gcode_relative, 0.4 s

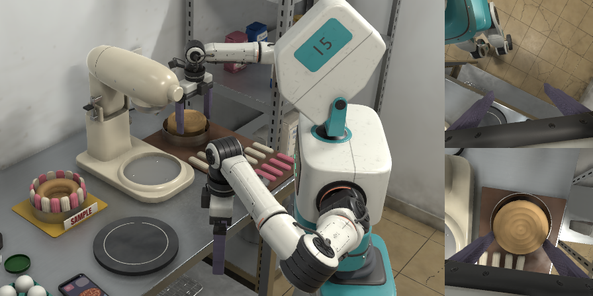R 455 -503 72, 0 0 -100, -59 -81 0, 125. L 324 275 202, 0 0 -100, 0 100 0, 128. Camera 288 1427 1204, 3 -84 -54, -100 -6 3

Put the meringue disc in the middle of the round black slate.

T1 G91 G1 X0.1 Y0.0 Z12.4 A0.0 B0.0 C0.0 S123.0
